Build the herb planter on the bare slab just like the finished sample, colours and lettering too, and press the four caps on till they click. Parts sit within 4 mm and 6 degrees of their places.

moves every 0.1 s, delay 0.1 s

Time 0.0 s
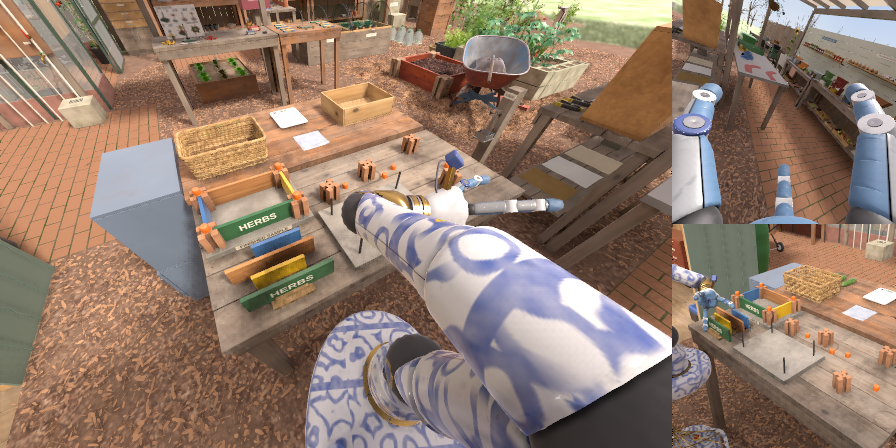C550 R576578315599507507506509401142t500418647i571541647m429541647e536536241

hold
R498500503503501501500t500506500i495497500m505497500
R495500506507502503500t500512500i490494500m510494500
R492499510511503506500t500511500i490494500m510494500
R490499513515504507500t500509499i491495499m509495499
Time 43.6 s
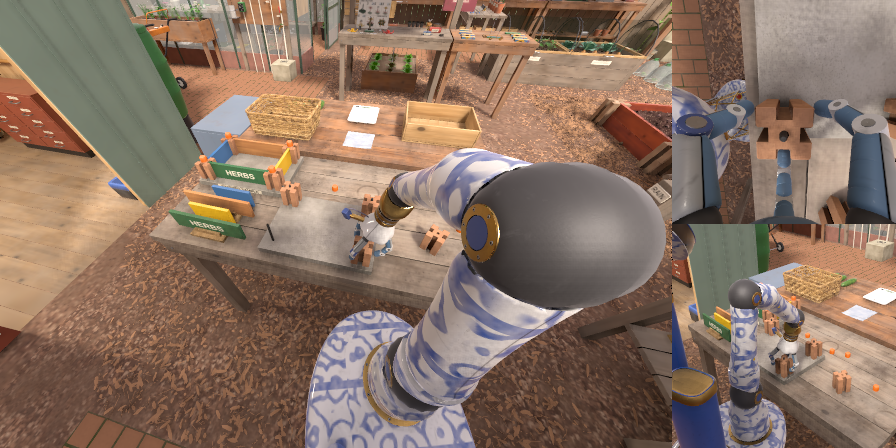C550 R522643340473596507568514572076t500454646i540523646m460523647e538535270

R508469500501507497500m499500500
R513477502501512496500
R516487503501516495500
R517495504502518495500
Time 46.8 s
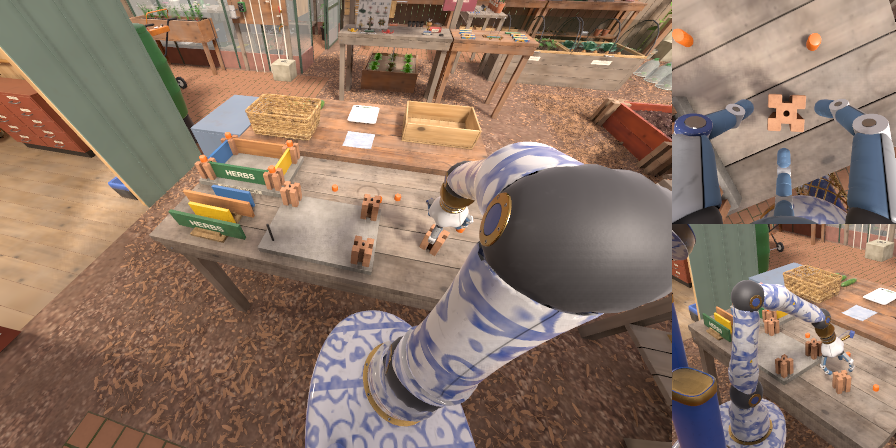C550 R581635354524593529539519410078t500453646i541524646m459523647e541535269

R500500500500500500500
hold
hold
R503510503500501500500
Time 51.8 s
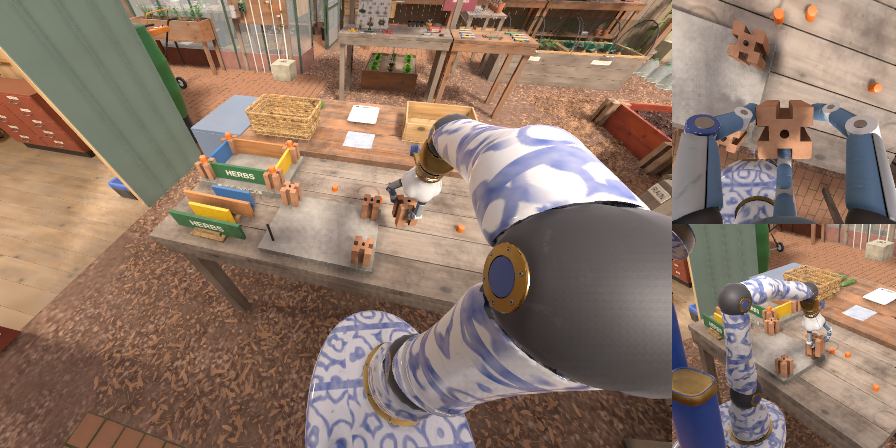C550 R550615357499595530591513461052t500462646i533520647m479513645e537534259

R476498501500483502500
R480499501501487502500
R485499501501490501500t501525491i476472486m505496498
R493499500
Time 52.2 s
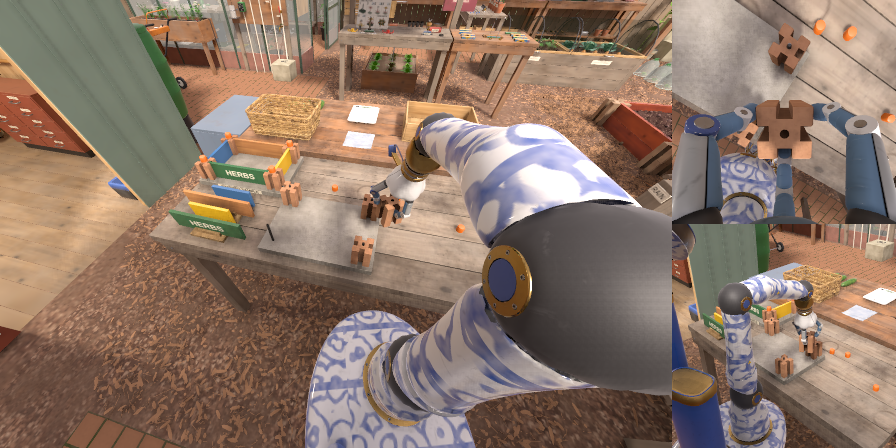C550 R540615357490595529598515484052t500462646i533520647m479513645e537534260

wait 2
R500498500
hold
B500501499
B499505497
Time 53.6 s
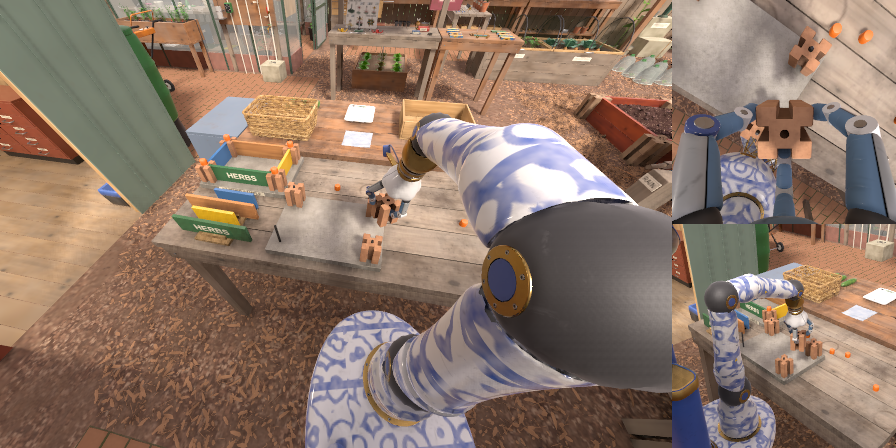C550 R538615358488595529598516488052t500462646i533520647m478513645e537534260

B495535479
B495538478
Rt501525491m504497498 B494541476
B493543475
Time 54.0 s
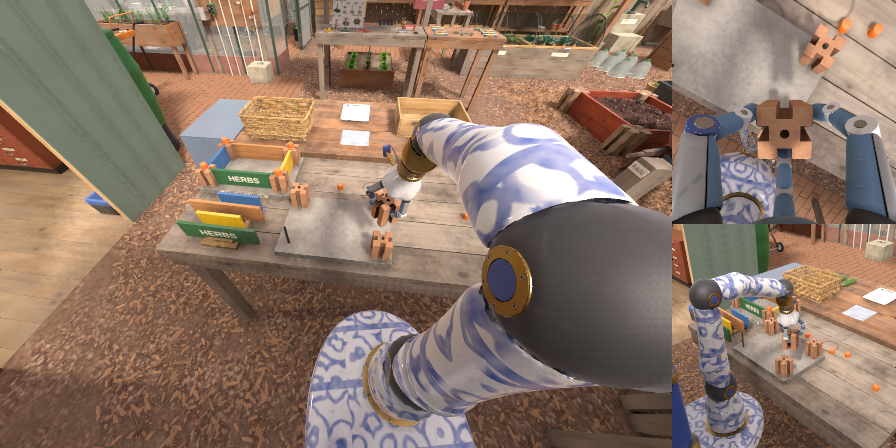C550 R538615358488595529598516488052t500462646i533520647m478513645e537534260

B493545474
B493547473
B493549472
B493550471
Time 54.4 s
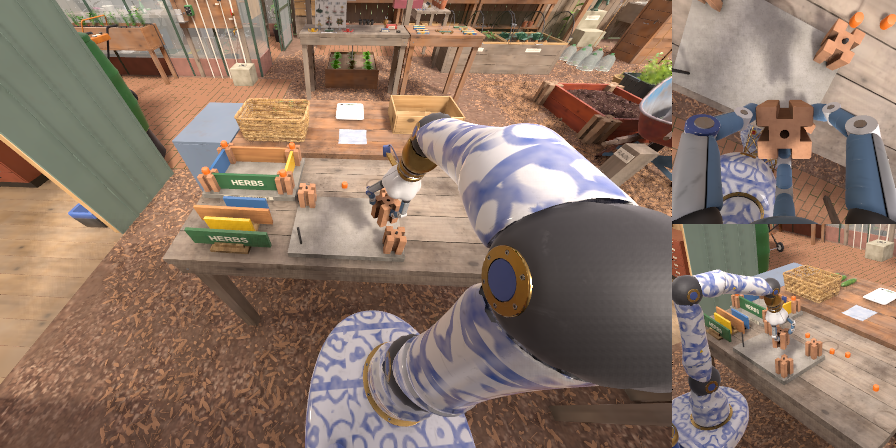C550 R538615358488595529598516488052t500462646i533520647m478513645e537534260

B493550470
B493551470
B493552470
B493552470
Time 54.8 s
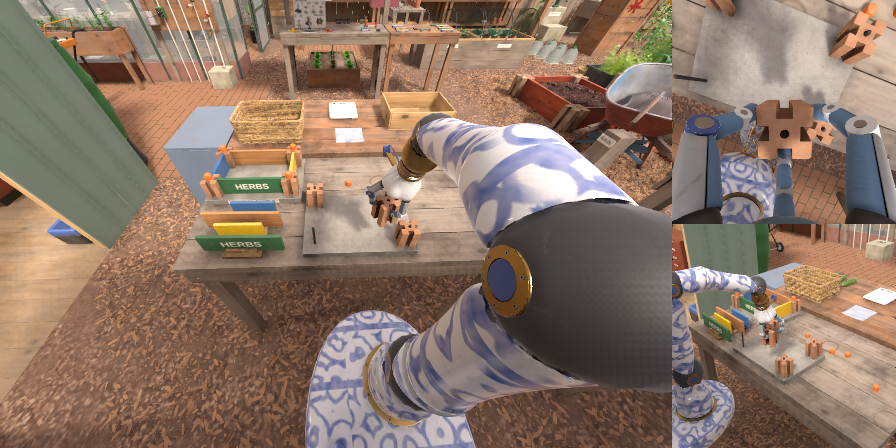C550 R538615358489595529598515488052t500462646i533520647m478513645e537534260

B492552470
B492551470
B493551470
B493550471
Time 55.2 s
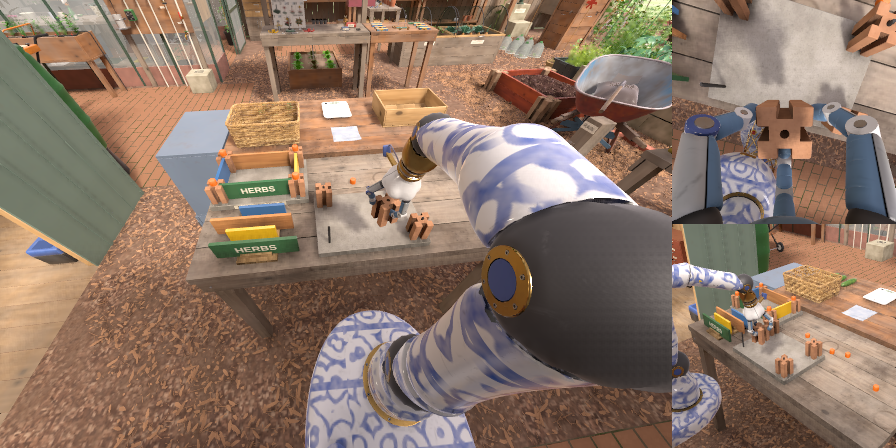C550 R538615358488595529598516488052t500462646i533520647m478513645e537534260

B493549472
B493547472
B493546473
B494544474
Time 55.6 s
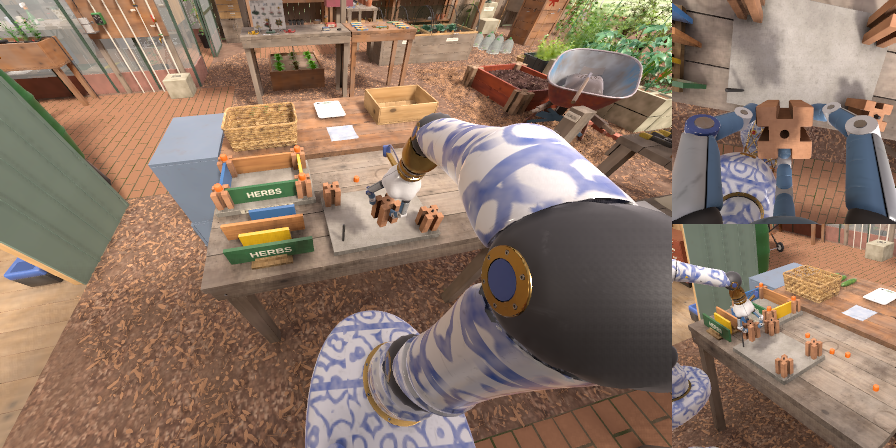C550 R538615358489595529598515488052t500462646i533520647m478513645e537534260

B494542476
B494539477
B494536479
B495534481
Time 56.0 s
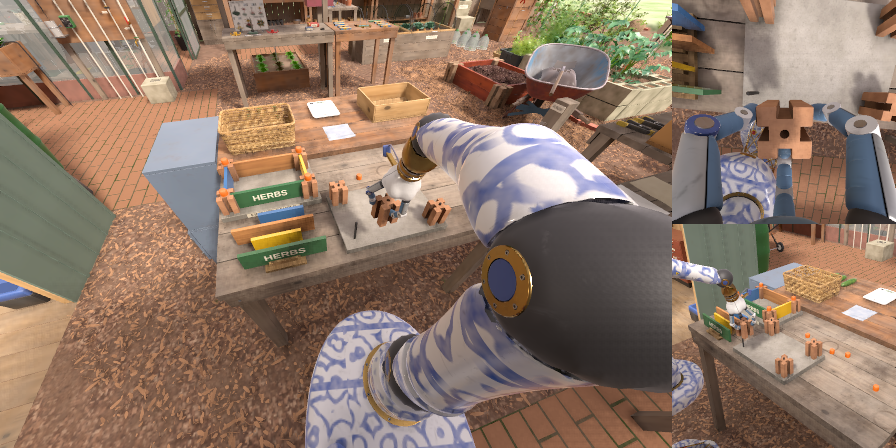C550 R538615358489595529598515488052t500462646i533520647m478513645e537534260

B495531482
B496528484
B496524486
B497521487
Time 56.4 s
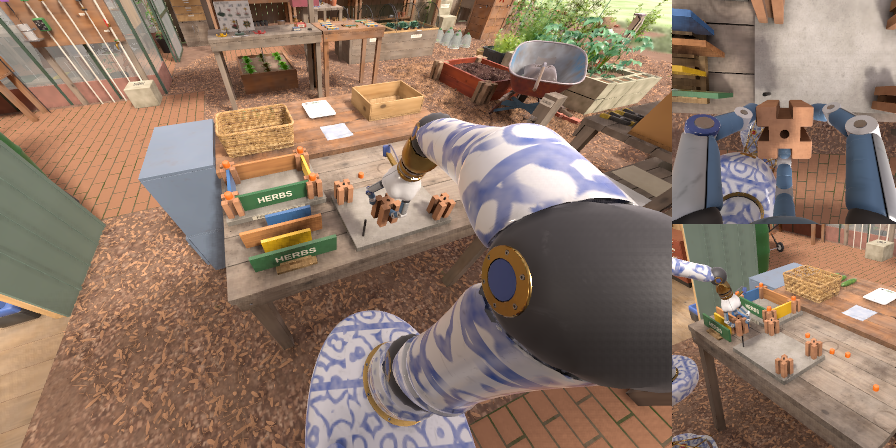C550 R538615358489595529598515488052t500462646i533520647m478513645e536534260

Rt501525491i475472485m504497499 B497517489
B498514492
B498510495
B499507496
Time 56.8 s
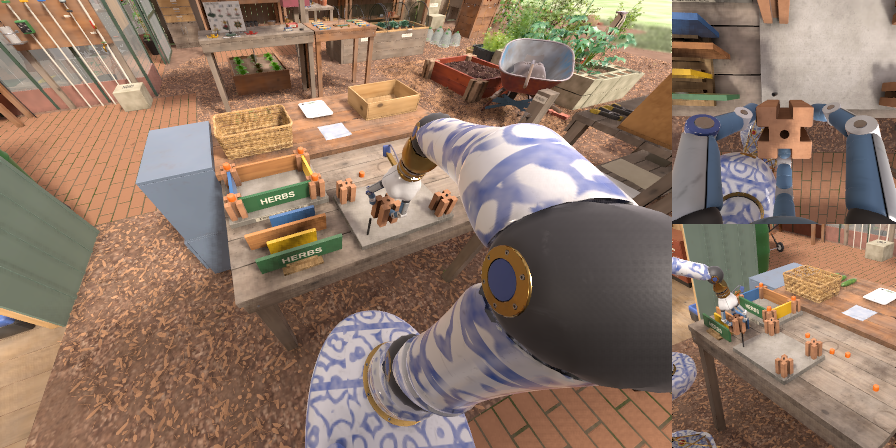C550 R538615358489595529598515488052t500462646i533521647m478513645e537534260

hold
hold
hold
hold
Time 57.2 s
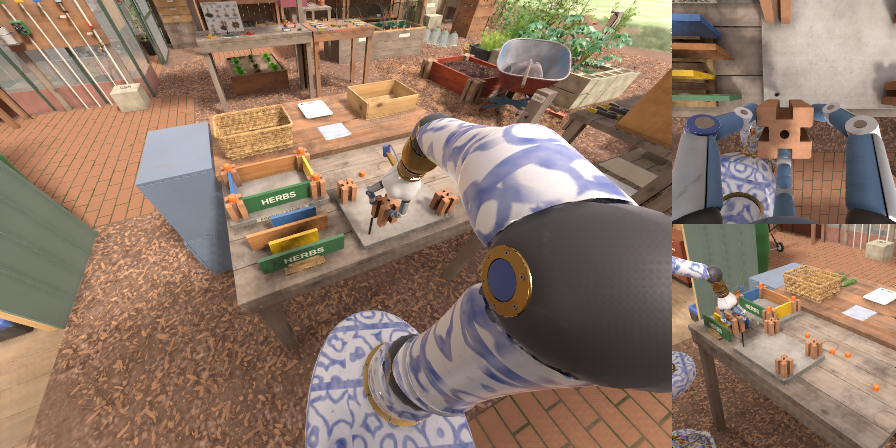C550 R538615358489595529598515488052t500462646i533521647m478513646e537534260

hold
R494504506499500500500
R487509513499500499500
R484511516498500499500
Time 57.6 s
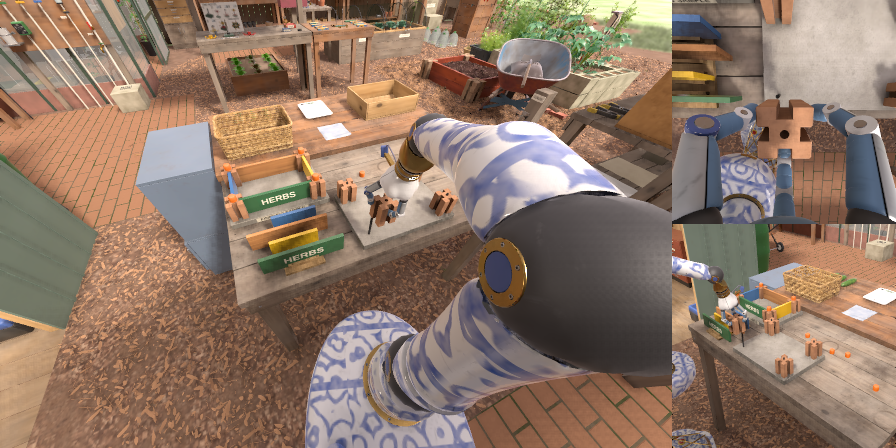C550 R536616360489595528598515488052t500462646i533521647m478513646e537534262

R486510514
R491510509
R495510505500499499500
R499509501
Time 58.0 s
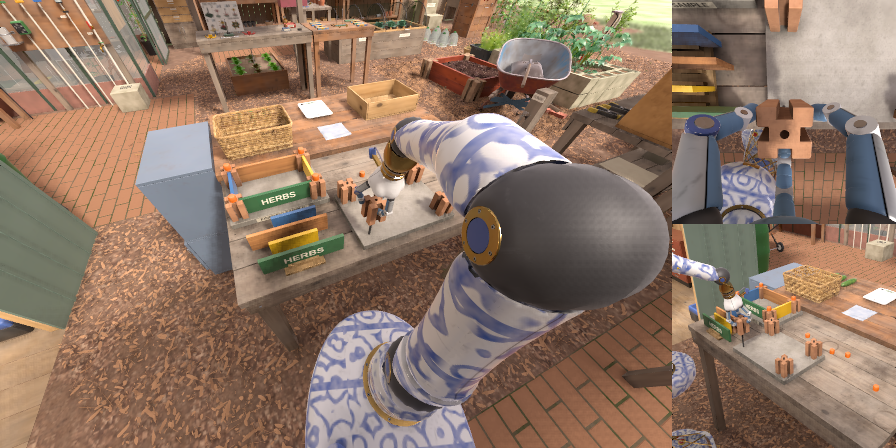C550 R531622365489596527598514488052t500462646i533521647m478513646e537535270

R500508500500500500500
hold
R500500499
hold
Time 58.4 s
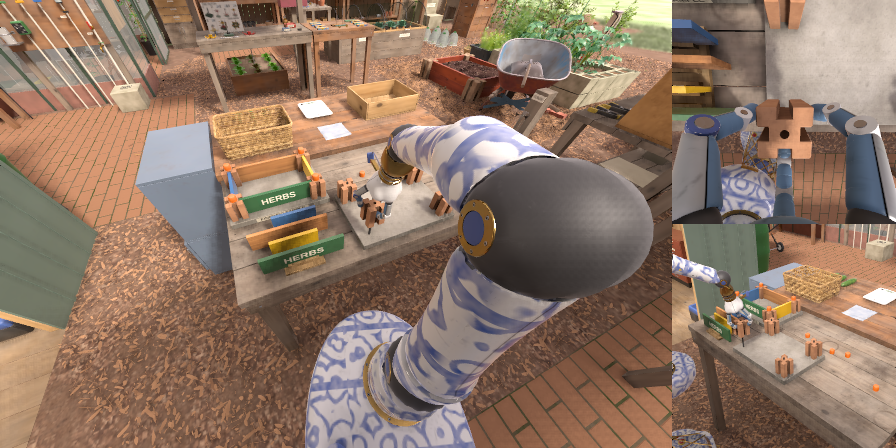C550 R531625365490596527598514489052t500462646i533521647m478513646e537535272

hold
R501511500
R501524500
R500532500
R500532500
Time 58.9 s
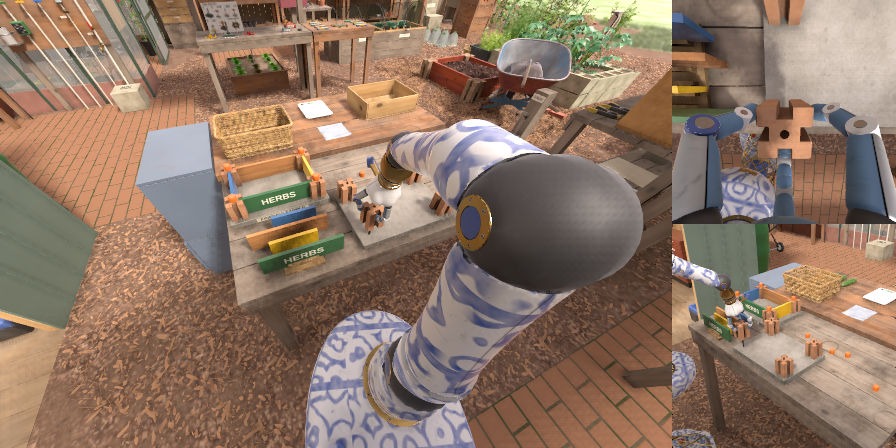C550 R531630365490596527598514488052t500462646i533521647m478513646e538535274

R500529500
R500522500
R500513500
hold
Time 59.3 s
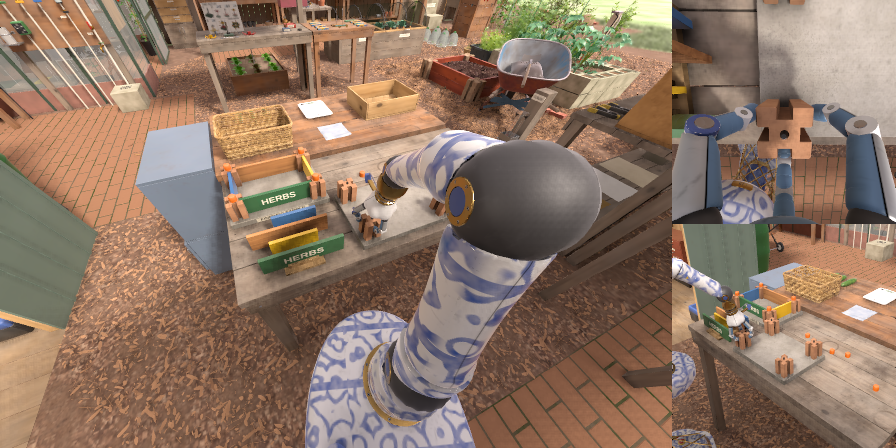C550 R531643365490596526598514488052t500462646i533521646m478513646e538537280

hold
R500502500t501519494i478481490m503498499
Rt500507499i493492498m501499500
Rt500499500i501500500m499500500
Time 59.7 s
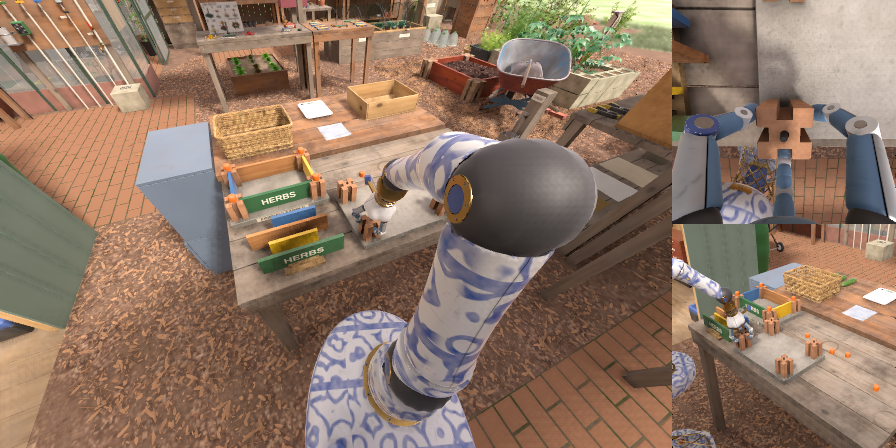C550 R531643365490596527598514489052t500462646i532521646m478513646e538537281

Rt500499500m499501500
Rt500498500i502500500m498501500
Rt500498500i502500500m497502500
Rt500495500i505501500m492505501
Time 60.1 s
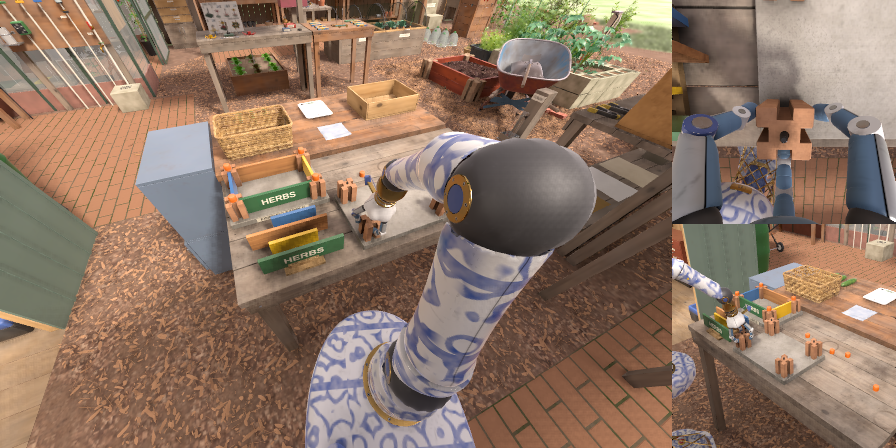C550 R531644365490596527598514489057t500459647i535523646m477513645e538537281

Rt500492500i509503500m482510501
Rt500494500i507502500m480512500
Rt500499500i502500500m482511499
Ri498498500m495503500
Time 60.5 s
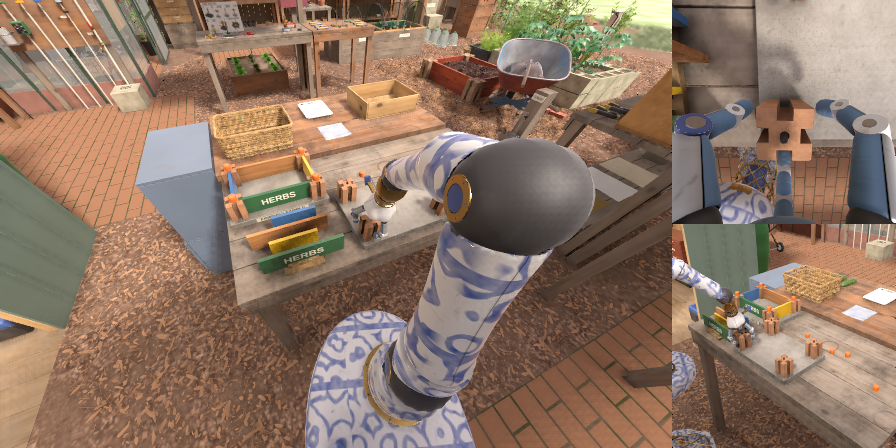C550 R531644365490596527598514489079t500452647i542525646m460523646e538537281

Rm502499501
Rm505497501
hold
hold
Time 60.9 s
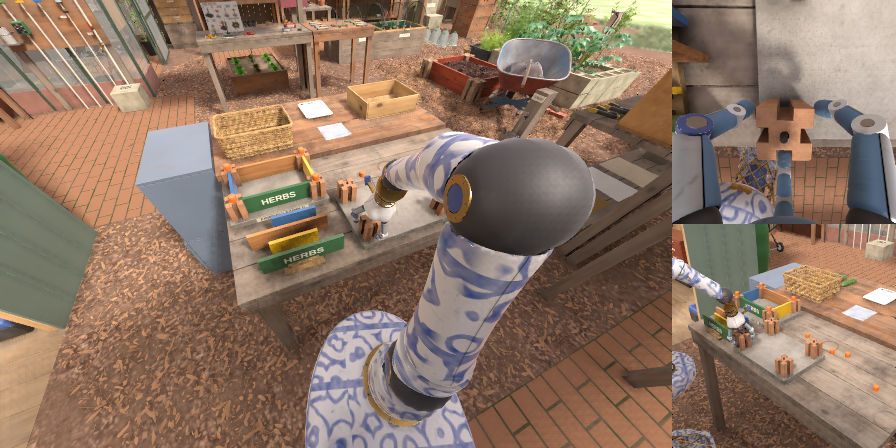C550 R531644365490596527598514489077t500454647i540523647m459524647e538537281

R501485499
R499472497t500503500i498499500m502498500
R487469490501500500500t500508500i493496500m507496500
R472474484502501500500t500512500i490494500m510494500
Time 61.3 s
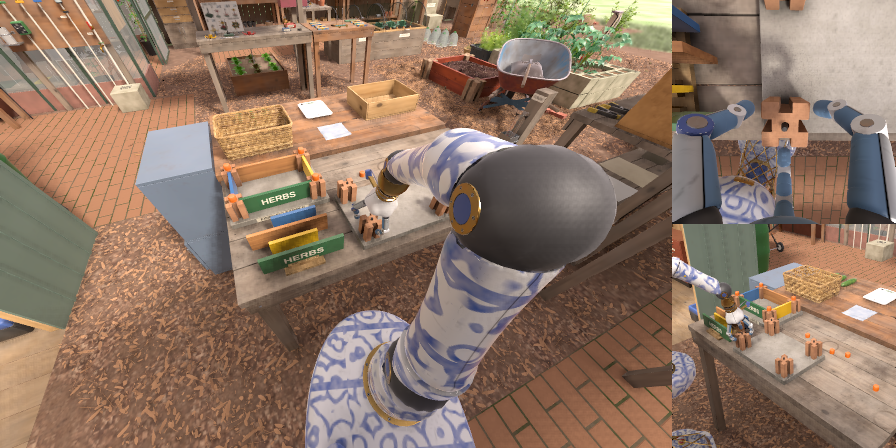C550 R530636364490596527598514488074t500455647i539523647m461523647e538536277

R461485478502501500500t500512500i490494500m511494500
R456495475502501501500t500512500i490494500m511494500
R454500476t500503499i496498499m504498499
R453500475502500501500t500510497i487492496m513493496
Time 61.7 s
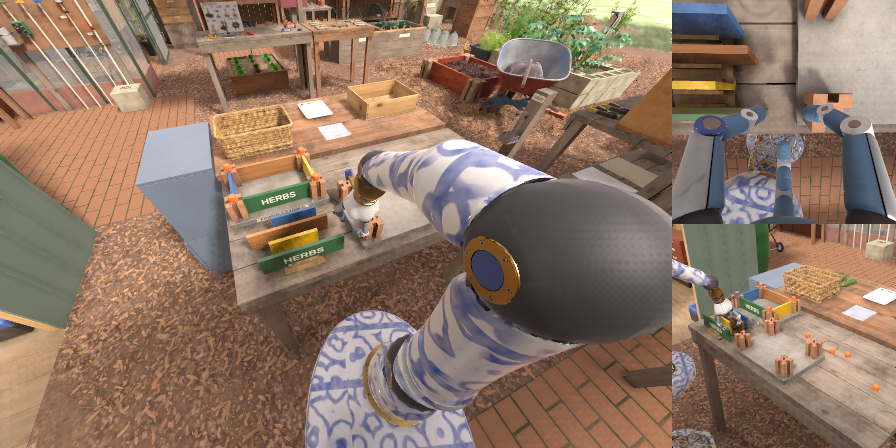C550 R513631355490595530598515488046t500470647i527516647m473516647e536534265

R453501475502500502500t500502500i497498500m503498500
R453502475501501502500t500506499i493496498m508495498
R455504477501501502500t500498502i502502502m497501502
R458506478502501501500
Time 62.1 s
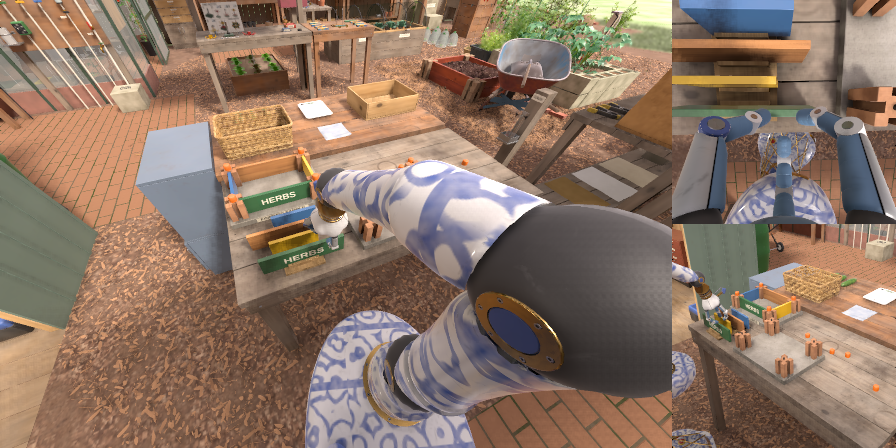C550 R492631344488594533598517487032t500475645i521512645m480512645e534534260

R466505481t500498501
R475504487501500501500
R486502493i501500500
hold
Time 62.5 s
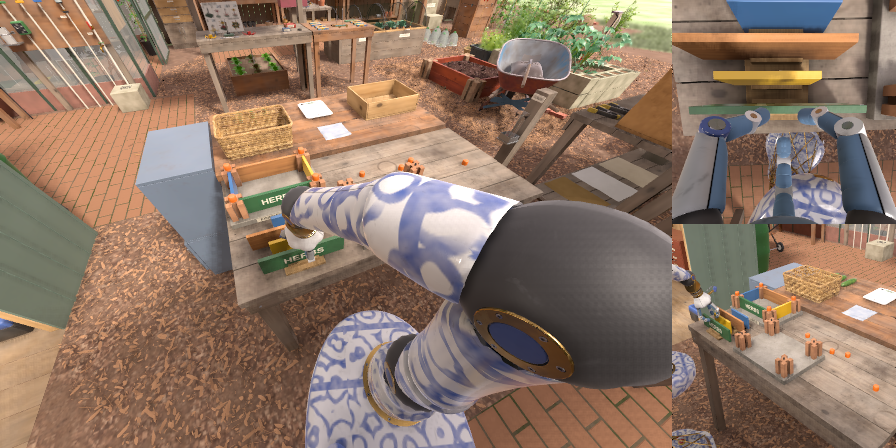C550 R479633337488593535598518487037t500473647i523514647m477513647e533534261

hold
hold
hold
R497508507
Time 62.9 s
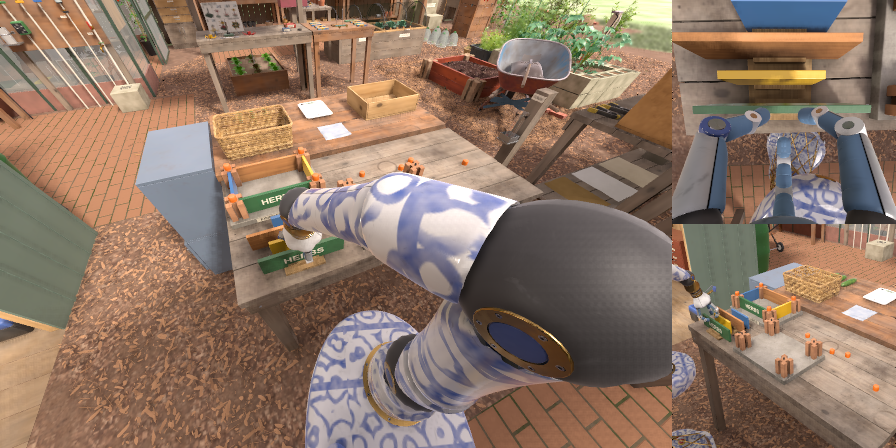C550 R479633337487593535597518487038t500473647i523513646m477513647e533534261

R495516513
R495521514500500501500
R496521509
R498520505
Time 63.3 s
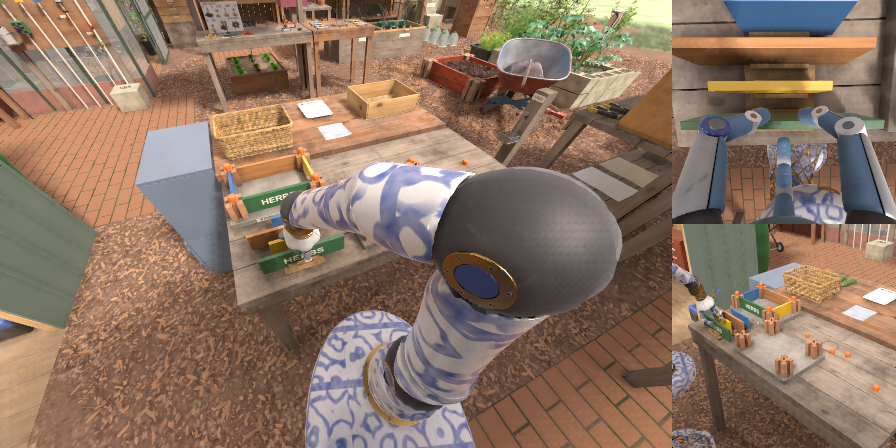C550 R477640341486593534597519487038t500473647i523513646m476513647e531535269

R499517502
R500510500
hold
hold
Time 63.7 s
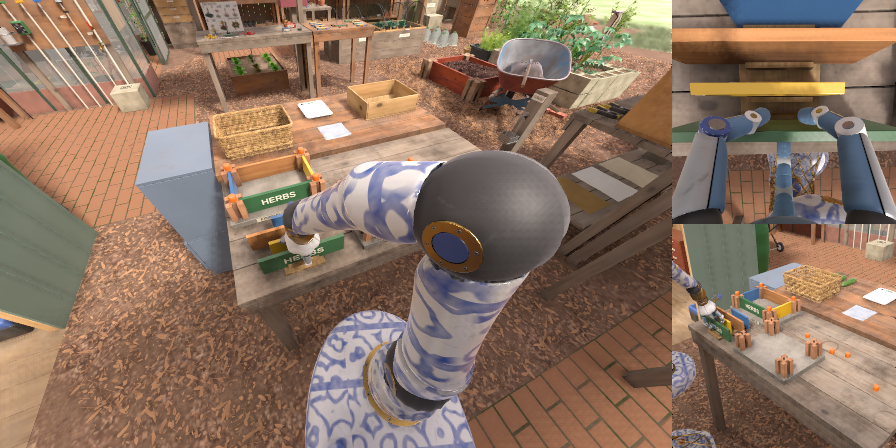C550 R476646342486593535597519487038t500473647i523513646m476513647e529536275

Rt500503500i498499500m503499500
Rt500505500i496498500m505498500
Rt500505500
Rt500505500i496498500m505497500
Rt500505500i496497500m505497500
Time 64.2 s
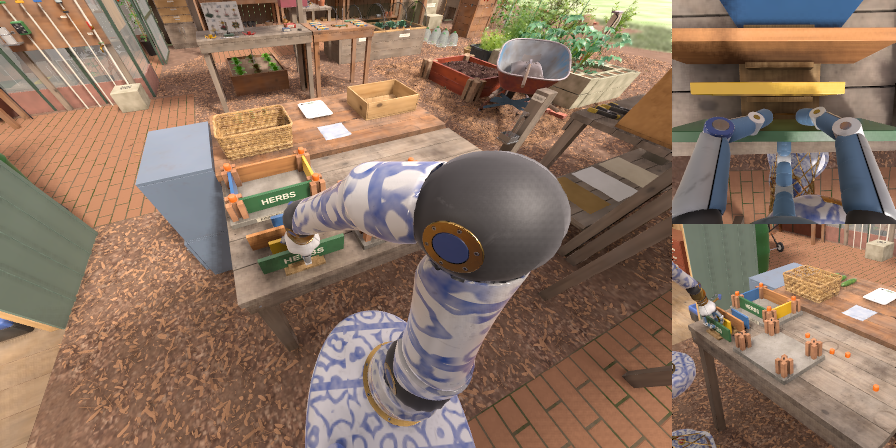C550 R476646342486593535597519487032t500477647i521512647m479512647e529536275

Rt500505500i496497500m505497500
Rt500505500i496497500m501499500
Rt500505500i496498500
Rt500506500i496498500
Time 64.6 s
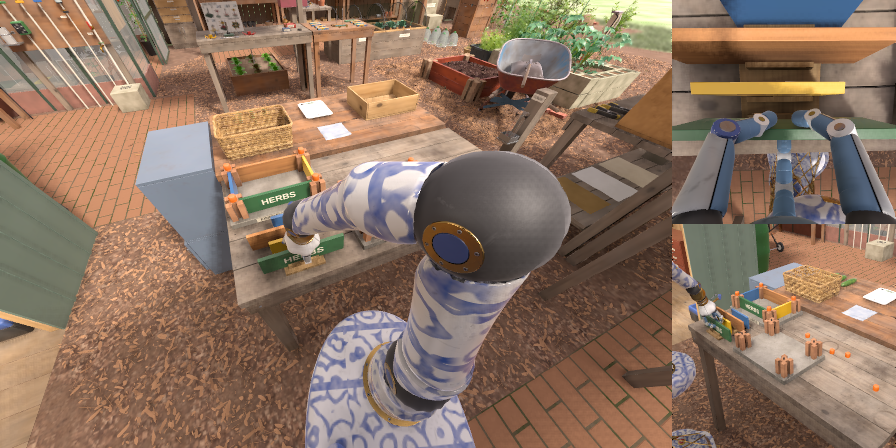C550 R476646342486593535597519487021t500482647i516509647m483510648e529536275

Rt500506500i495498500
Rt500506499i495498500m501499499
Rt500507499i495497500
Rt500507499i495497500
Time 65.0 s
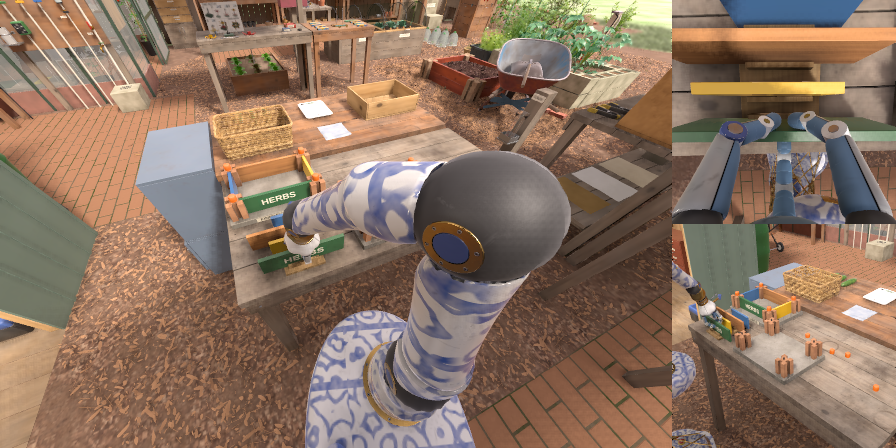C550 R476646342486593535597519487015t500488647i511507647m481511648e529536275

Ri495497499
Rt500505499i495497499
Rt500504498i496498498m505496498
Rt500506496i493496495m510494496
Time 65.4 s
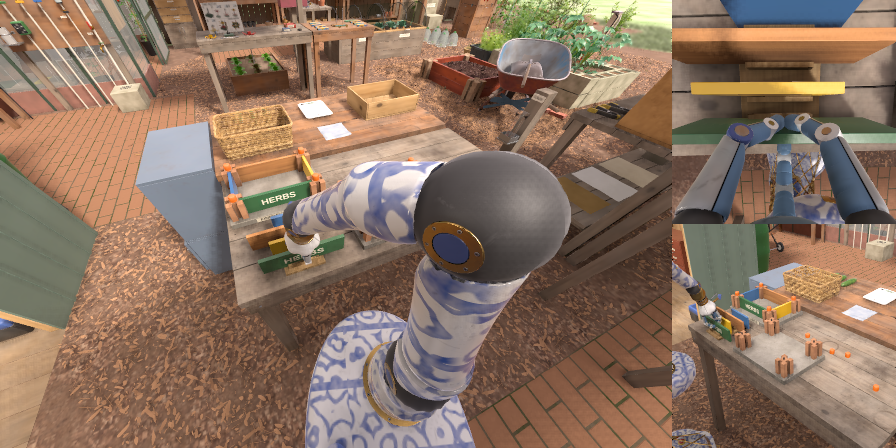C550 R476646342486593535597519487009t500493647i507504647m481512647e529536275

Rt500509494i489494492m514492493
hold
hold
Rm513492494
hold
hold
R500500500
R501500499
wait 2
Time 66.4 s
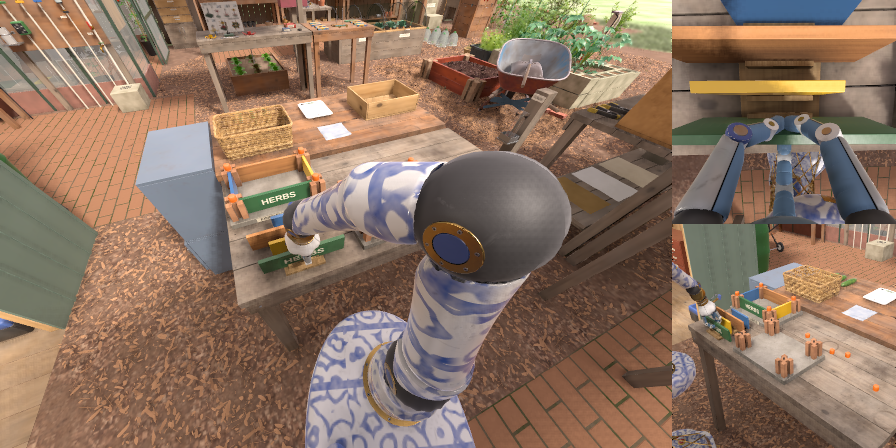C550 R476646342486593534597519487007t500494646i506504646m482511647e529536275

R500499499
hold
R500500499
R501500499
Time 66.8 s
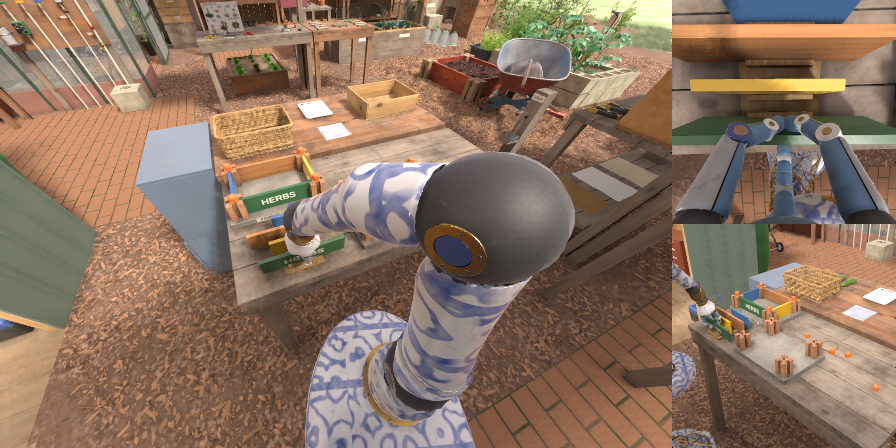C550 R476646341486593535597519487007t500494646i506504646m482511647e529536275

hold
hold
R500500499
hold
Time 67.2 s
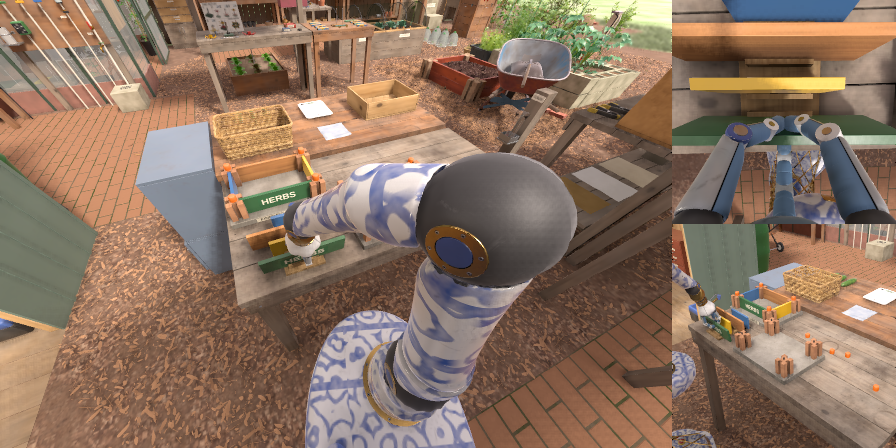C550 R477646341486593535597519487007t500494646i506504646m482511647e529536274

hold
R501498500
R501491498
R501483496
